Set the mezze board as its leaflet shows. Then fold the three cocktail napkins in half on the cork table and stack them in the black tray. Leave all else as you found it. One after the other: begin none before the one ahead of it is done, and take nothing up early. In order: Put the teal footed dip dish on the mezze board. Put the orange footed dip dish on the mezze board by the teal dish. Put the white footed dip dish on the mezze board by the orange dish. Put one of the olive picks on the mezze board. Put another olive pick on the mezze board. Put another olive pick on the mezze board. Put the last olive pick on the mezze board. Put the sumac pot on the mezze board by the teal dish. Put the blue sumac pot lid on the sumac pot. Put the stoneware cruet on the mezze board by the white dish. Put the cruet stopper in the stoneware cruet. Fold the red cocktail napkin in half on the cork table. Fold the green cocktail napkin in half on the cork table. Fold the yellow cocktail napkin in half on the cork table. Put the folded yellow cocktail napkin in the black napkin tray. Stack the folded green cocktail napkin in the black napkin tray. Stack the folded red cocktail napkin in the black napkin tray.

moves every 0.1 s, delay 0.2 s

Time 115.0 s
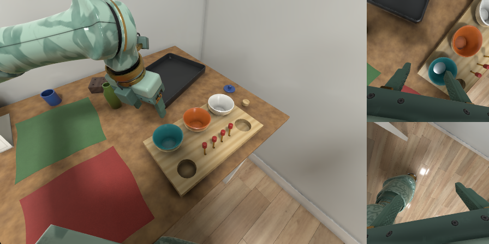C551 R626544257500600500598500481110e605479189 L475574325510598518591498458070e399535308 E511551

L457500518498490501500
L457501518499490501500
L457501518500490501500
L457501517500490501500
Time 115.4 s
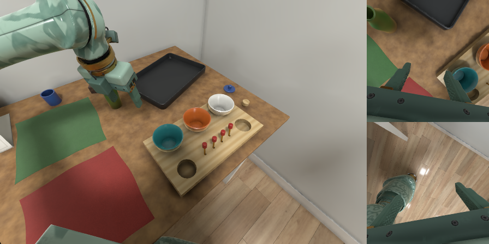C551 R626544257500600500598500481110e605479189 L457574333506598517596499472070e387535299 E511551

L457501517500490501500
L456501517499491500500
L456501516499491500500
L456501516500491500500
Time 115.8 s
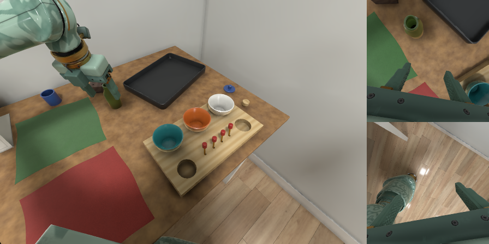C551 R626544257500600500598500481110e605479189 L438575340503599517599500487070e379535291 E511551

L457501516500491501500
L457502516500492501500
L456502516500492501500
L456502516500491500500
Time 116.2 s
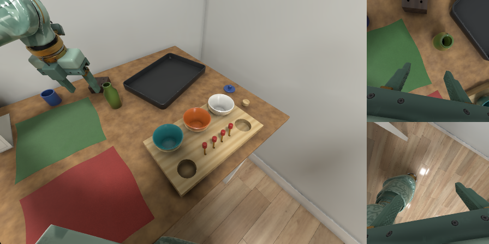C551 R626544257500600500598500481110e605479189 L420575347501599516600499500070e375536284 E511551

L457501516500491500500
L457501516500491500500
L457502516500491501500
L457502516500491501500
